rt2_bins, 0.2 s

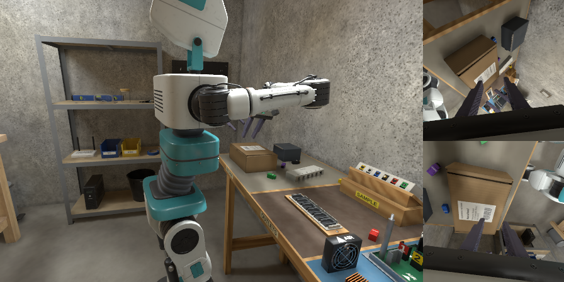R 399 115 169, -11 44 -89, -99 7 15, 46. L 428 268 187, 33 -76 -56, 78 -12 62, 52. Base. Camera -199 -785 422, 39 88 -26, 92 -40 2

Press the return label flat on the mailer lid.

0 122 97 131 128 127 127 115 128 127 128 128 128 128 115 128 128 128
